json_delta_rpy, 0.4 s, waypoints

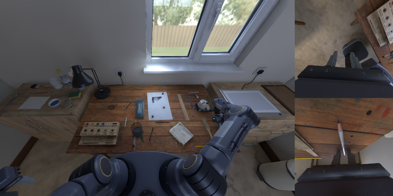R 360 -596 16, -68 -20 -71, 28 -96 0, 21. L 28 467 284, 0 0 -100, 76 -65 0, 40. Base. Head 0 50. Camera 48 -1 781, 64 0 -77, 0 -100 0

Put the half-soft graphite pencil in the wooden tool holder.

{"right": {"position": {"x": 0.3, "y": -0.1, "z": 0.4}, "rotation": {"roll": -0.1, "pitch": -0.3, "yaw": 0.7}, "grip": 0.00}, "left": {"position": {"x": -0.1, "y": 0.6, "z": -0.8}, "rotation": {"roll": -0.1, "pitch": 0.0, "yaw": 0.0}}, "base": {"forward": -0.4, "left": -0.2, "turn_left": 0.0}}
